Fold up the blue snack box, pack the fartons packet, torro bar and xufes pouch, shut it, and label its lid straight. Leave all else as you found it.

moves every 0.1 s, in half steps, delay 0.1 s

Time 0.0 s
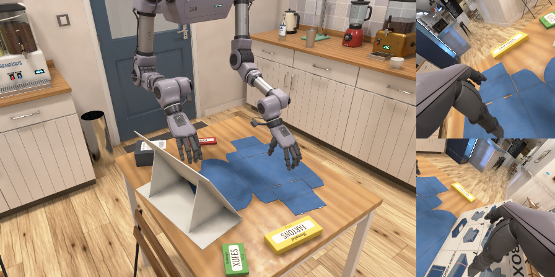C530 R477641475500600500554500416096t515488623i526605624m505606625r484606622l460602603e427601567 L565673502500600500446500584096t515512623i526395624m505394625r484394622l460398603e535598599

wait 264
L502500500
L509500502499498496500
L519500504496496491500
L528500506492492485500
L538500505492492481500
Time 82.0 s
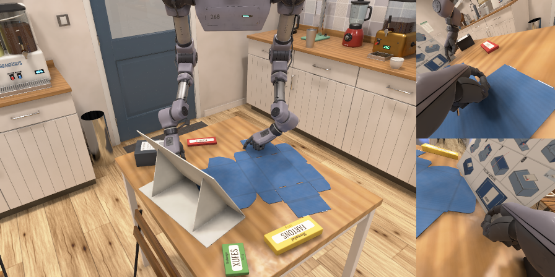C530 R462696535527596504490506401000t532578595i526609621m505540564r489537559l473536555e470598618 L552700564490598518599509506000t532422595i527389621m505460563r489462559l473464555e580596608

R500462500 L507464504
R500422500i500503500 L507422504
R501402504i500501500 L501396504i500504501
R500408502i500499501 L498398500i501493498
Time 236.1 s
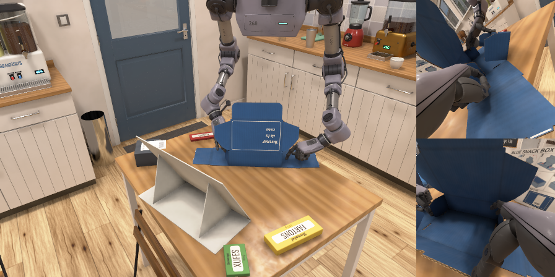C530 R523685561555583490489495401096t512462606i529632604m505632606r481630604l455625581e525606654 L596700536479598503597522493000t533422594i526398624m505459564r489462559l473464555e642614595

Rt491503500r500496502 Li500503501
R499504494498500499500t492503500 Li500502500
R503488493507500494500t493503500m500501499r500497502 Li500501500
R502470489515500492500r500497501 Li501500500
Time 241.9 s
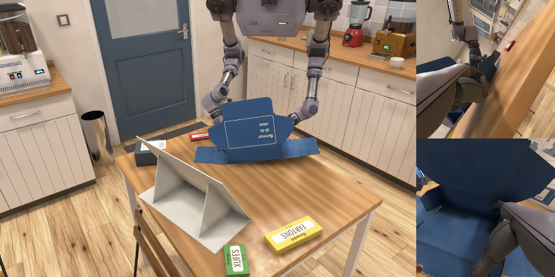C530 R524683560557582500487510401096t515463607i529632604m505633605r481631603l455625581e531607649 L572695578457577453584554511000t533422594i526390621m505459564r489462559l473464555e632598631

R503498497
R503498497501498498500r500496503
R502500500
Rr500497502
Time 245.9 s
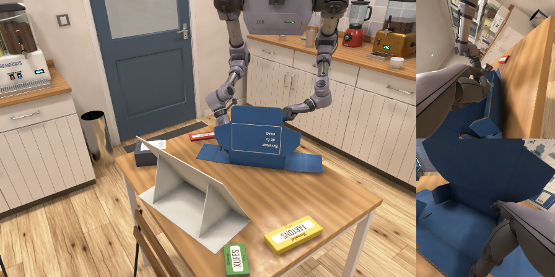C530 R526684559547588504488511401096t515463607i529632604m505634605r481632602l455625581e538610649 L585672572455583467589541482000t533422594i526390621m505459564r489462559l473464555e645591642

L498462447500518490500
R500500500500500502500 L497486480
R500500502
Rm500499500r500500499
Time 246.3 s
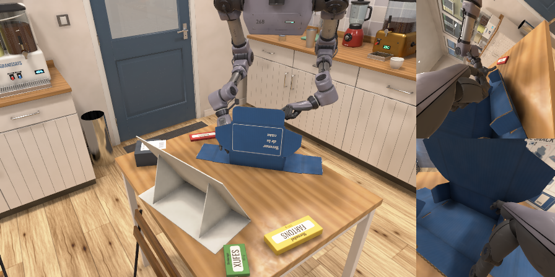C530 R527684559544590504487510401096t515463607i529632604m505634605r481632603l455625581e542610648 L585665563457586472589536472000t533422594i526390621m505459564r489462559l473464555e644597637

Rr500501499
hold
hold
L498500499
hold
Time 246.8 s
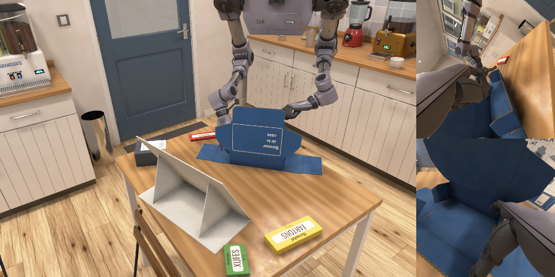C530 R527684559544590504487511401096t515463607i529632604m505633605r481633602l455625581e543609648 L584666563457586471589536472000t533422594i526390621m505459564r489462559l473464555e644597637

hold
hold
hold
Lt500507508i500501500m500501504r500500501
Rm500499501 Lt497528524i500502502m500501522r501503514l501503505
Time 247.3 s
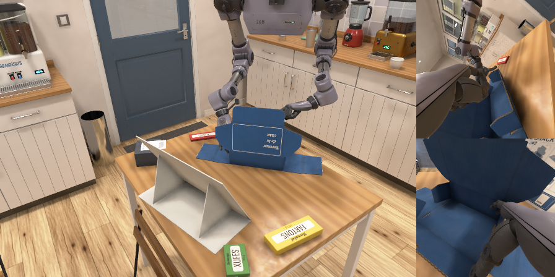C530 R527684559544590504487511401096t515463607i529632604m505633605r481633602l455625581e543609648 L584666563457586471589536472000t533422594i526390621m505459564r489462559l473464555e643597637

Rr500501499 Lt491556532i500504503m500474553r500491545l501502527
Lt486572523i499507503m500441556r497454561l496479550
Lt485565507i500504501r495436549l488439545
Li500501500m500461511r495445521l487435524
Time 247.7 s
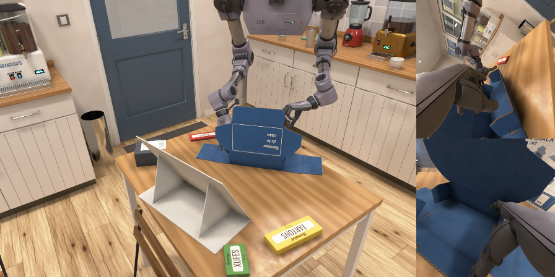C530 R527684559544590504487510401096t515463607i529632604m505633606r481633602l455625581e543610648 L584666563457586471589536472057t523482627i526395625m505425622r488442614l473459594e643597637

Lt495520496i500498500m500481500l491457502
Lt498508498m500489499r499485498l497485495
Ll498493496
Lm500497500
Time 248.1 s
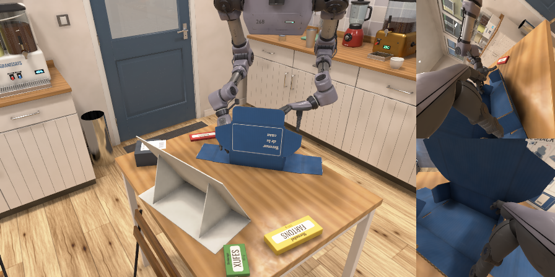C530 R527684559544590504487510401096t515463607i529632604m505633606r481633602l455625581e543610648 L584665563457585471589536472096t515512623i526394624m505395625r484398623l462404606e643597637

L500502498t500499500i500505501m500503500r500500499l501503501
L499506488500502498500t500495501i499508501m500507500r500505499l502508503
L501512477499506496500t500492501i499510501m500510500r501509500l502510504
Rr500500501 L499514471499508494500t500490501i499510500m500511500r501510500l502508501
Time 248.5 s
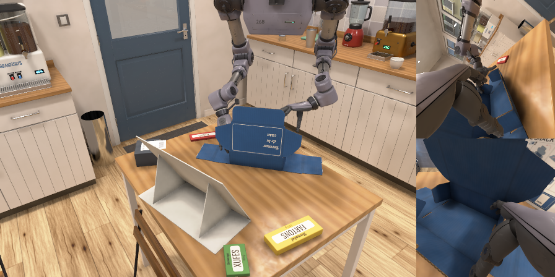C530 R527684559544590504487510401096t515463607i529632604m505633606r481633601l455625581e543610648 L584666561457586472589535471095t515509624i525401625m505399625r484398622l463411609e643598636

R502500500 L499514471499508494500t500489500i499510500m500511500r501511500l502507500
Rr500499501 L499516471499506494500t500489500i499511500m500511500r501511500l502509499
Rr500499500 L500518473501506494500t500489500i499511500m500511500r501511500l502509500
L499520480t499489500i499511500m500511500r501511500l502510500
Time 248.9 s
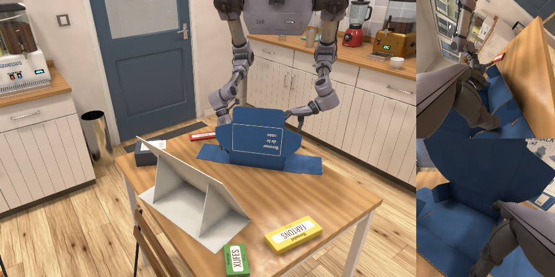C530 R527684559544590504487510401096t515463607i529632604m505633606r481633602l455625581e543609648 L584670555459587473589531466068t515496624i524414626m505412625r485411622l465421609e642603630

L497526486500502498500t500488500i499511500m500511500r501511500l502510500
L496528491t500489500i499511500m500511500r501511500l502509500
Rm500500499 L496528491t500489500i499511500m500512500r501511500l501504500
L498532490t500490500i499506500m500512500r501511500l501503500
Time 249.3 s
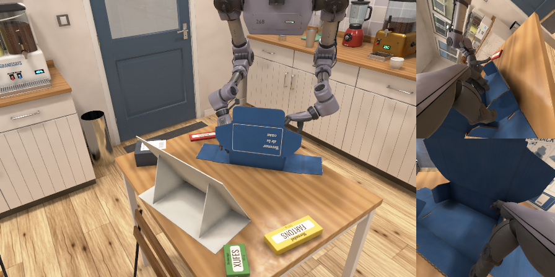C530 R527684559544590504487510401096t515463607i529632604m505633606r481633602l455625581e543609648 L583675552460588474589530465041t515483624i523427626m505426625r487425622l468433609e640607625

L498538490t500490500i499506500m500505500r500505500
Rm500501500 L498534490t500497500i500504500m500504500r500505500
L496524493t500497500r500503500
L499512496m500501500
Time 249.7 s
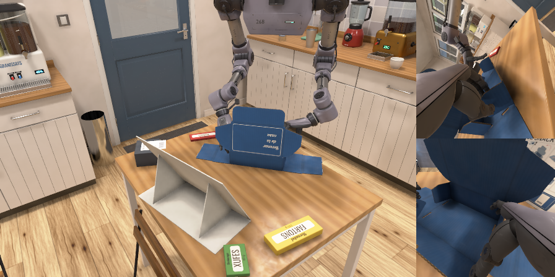C530 R527684559544590504487510401096t515463607i529632604m505633605r481633602l455625581e543609648 L583682550460588474589530465024t515474624i522435626m505434625r487433622l468435609e639609621

Lt500492498i500504498m500502499
Lt500498500i500501500m500501500
Lt500497500i500502500r500503500l501503500
Lt500495499i500503500m500501500r501506500l501506500
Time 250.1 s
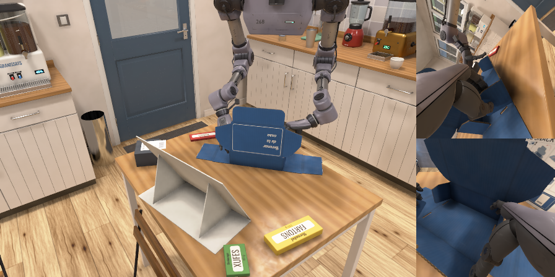C530 R527684559544590504487510401096t515463607i529632604m505634605r481633602l455625581e543609648 L583683550460588474589530465018t515469624i522437625m505436625r488435622l468435609e639610620

Lt500499500i500501500m500502500r500503500l501503500
Rr500500501 Lt500497500i500504500m500505500r500505500l501504500
Lt500499501r500505500l501505500
Lt500498501i500504500m500504500r500505500
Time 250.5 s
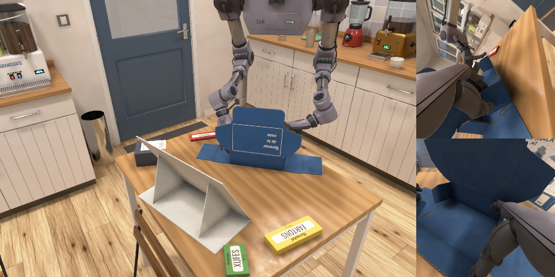C530 R527684559544590504487510401096t515463607i529632604m505634605r481633602l455625581e543609648 L583683550460588474589530465013t515467624i522440625m505439625r488440622l469440609e639610620

Rm500499500 Lt500497500i500505500m500505500r501506500l501506500
Lt500495500r501506500l501505500
Rr500499500 Lt500495500i500505500m500505500
Lt500495500i500505500m500505500
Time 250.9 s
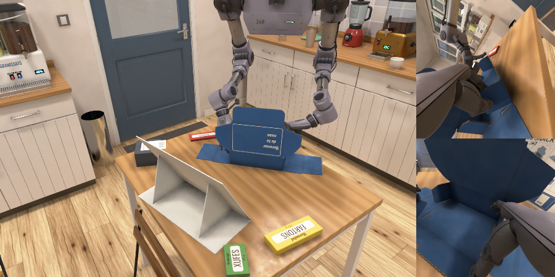C530 R527684559544590504487510401096t515463607i529632604m505633605r481633602l455625581e543609648 L583683550460588474589530465004t515464624i521445625m505445625r489447622l471447610e639610620

Lt500498499i500502500m500501500l500501500
Lt501492497i500503498m500500499r500503499l500502500
Rm500500501 Lt502485494i500505497m500501498r500504498
Lt502482493i499507496m500503498
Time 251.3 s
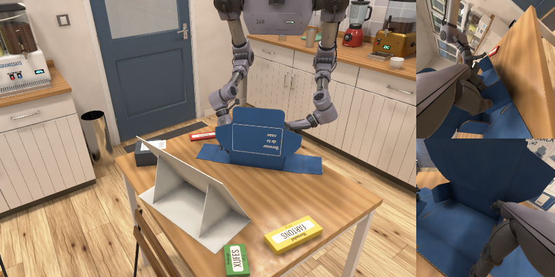C530 R527684559544590504487510401096t515463607i529632604m505633605r481633602l455625581e543609648 L583683550460588474589530465001t515463624i521447625m505447625r489448622l471449610e639610620

Lr500504498
Lt501490497i500506498m500502499r500503499
hold
hold
L495504497510498498500
